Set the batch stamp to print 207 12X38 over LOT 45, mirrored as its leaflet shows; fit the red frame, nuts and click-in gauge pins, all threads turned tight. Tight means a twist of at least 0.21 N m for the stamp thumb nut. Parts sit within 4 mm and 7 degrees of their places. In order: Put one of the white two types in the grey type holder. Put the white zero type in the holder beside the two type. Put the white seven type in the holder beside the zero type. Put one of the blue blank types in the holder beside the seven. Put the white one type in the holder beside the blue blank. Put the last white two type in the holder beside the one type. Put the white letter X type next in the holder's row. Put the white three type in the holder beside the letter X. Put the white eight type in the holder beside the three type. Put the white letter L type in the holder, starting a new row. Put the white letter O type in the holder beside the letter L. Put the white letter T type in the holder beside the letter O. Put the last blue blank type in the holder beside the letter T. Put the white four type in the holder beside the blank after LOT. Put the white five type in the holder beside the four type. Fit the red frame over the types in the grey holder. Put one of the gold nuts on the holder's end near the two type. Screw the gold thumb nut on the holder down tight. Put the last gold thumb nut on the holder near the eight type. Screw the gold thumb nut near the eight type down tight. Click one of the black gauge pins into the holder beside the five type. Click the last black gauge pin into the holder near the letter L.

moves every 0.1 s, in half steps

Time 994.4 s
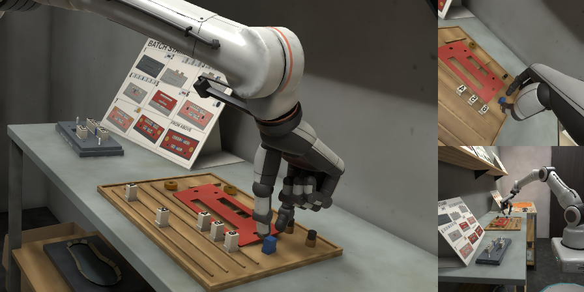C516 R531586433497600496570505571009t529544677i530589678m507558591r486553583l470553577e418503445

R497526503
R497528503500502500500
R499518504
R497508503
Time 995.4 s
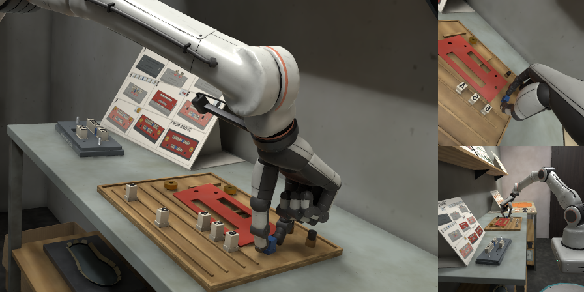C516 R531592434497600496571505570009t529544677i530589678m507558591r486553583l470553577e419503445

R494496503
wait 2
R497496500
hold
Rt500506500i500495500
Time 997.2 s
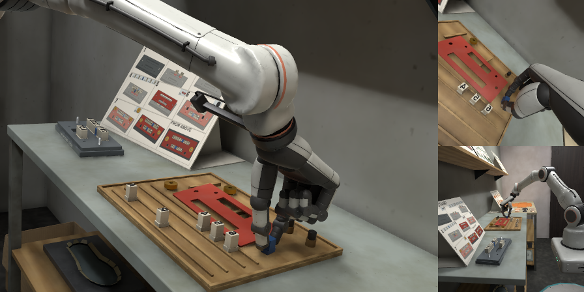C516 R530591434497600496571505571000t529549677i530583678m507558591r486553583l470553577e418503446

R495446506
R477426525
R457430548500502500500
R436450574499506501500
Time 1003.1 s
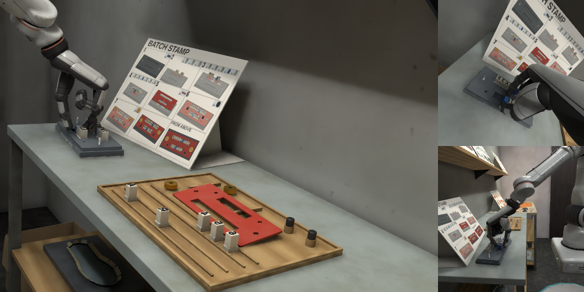C516 R419589563496600496587505548008t533543677i530588677m507558591r486553583l470553577e354474464

Ri501507502
Ri501504502
Ri502502502
Ri501501501
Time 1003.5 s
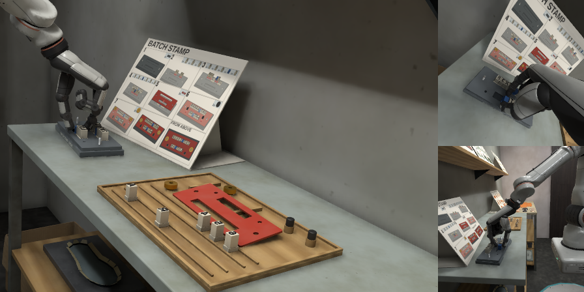C516 R419589563496600496587505548007t532545677i531588678m507558591r486553583l470553577e354474464

hold
hold
Ri499504501
Ri498505500
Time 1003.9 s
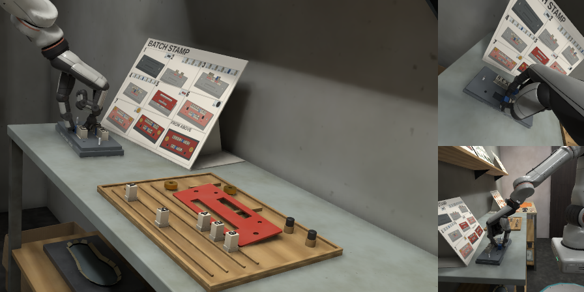C516 R419589563496600496588505548006t532545677i531587678m507558591r486553583l470553577e354474464

R501484499i498506500
R504460496i499507500
R525448472i500503500
R556456440t498500500i501498500
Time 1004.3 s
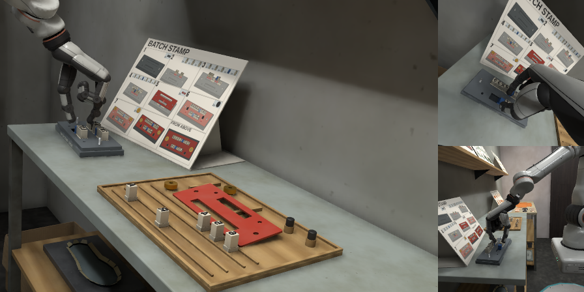C516 R421582561496600495588506548009t532545677i529593678m507558591r486553583l470553577e352474460

R579474418500498500500t498499500i501497500
R590486406501496499500t498499500
R593490403i500499500
R591490402500498497500i500499500
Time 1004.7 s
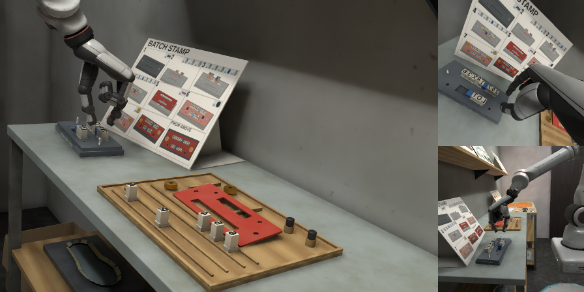C516 R440578542495600497586506550008t530544677i530590678m507558591r486553583l470553577e345475458

R591492399500498497500
R591494396498498496500
R588496396498498496500
R585498394498498496500
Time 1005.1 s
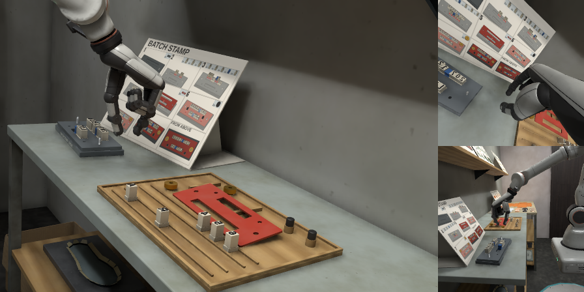C516 R457577523496600497585504552008t530544677i530590678m507558591r486553583l470553577e346474465

R581498392498498496500
R578498387500498497500
R574500389500498497500
R572502384498498496500
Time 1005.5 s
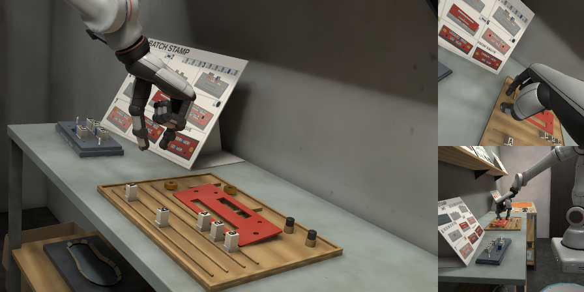C516 R476576497498600499584502554008t530544677i530590678m507558591r486553583l470553577e356474469

R566502385
R565502383499498499500
R563504382499498499500
R561504385500498497500
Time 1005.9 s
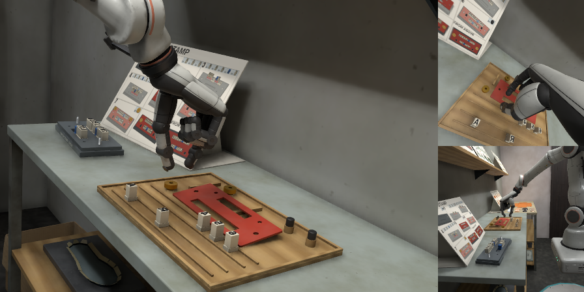C516 R489577475498600500583501555008t530544677i530590678m507558591r486553583l470553577e372475466

R559506386500498497500
R557510389499498499500
R540524423
R518536462497500497500
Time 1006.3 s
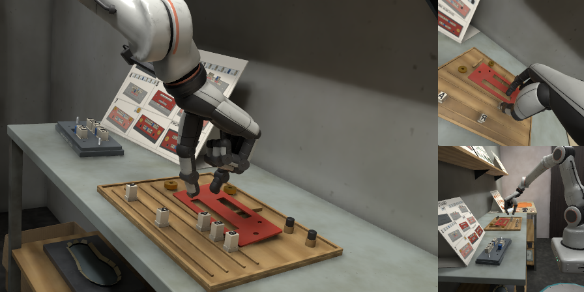C516 R503580449499600501582500557008t530544677i530590678m507558591r486553583l470553577e387480458

R504530490
hold
R497500503
hold
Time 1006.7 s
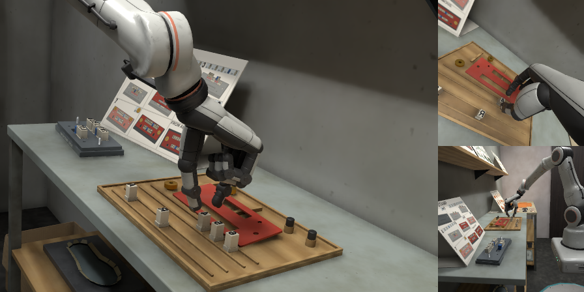C516 R503584448500600500582500557008t530544677i530590678m507558591r486553583l470553577e389480457

hold
hold
R499498501
R497498503
hold
